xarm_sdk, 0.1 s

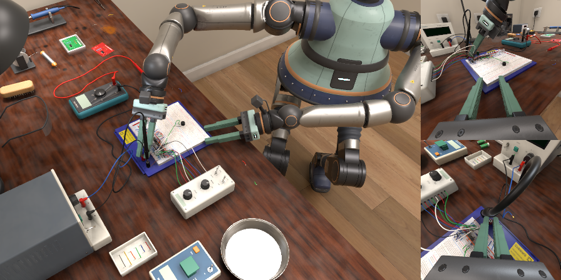R 528 -536 35, 66 -5 -75, -5 -100 1, 9. L 417 -379 20, 22 -94 -28, -97 -23 0, 36. Camera 1093 -276 817, -63 -9 -77, -17 98 2
right.set_servo_cartesian([527.9, -536.3, 35.2, 178.9, -41.6, -2.2])
right.set_gripper_position(96)
left.set_servo_cartesian([417.5, -378.8, 20.4, 179.5, -73.8, -76.3])
left.set_gripper_position(382)

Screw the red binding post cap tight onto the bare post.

right.set_servo_cartesian([528.1, -537.0, 33.2, 179.5, -41.3, -2.4])
right.set_gripper_position(70)
left.set_servo_cartesian([419.0, -376.7, 5.8, 178.0, -71.5, -74.4])
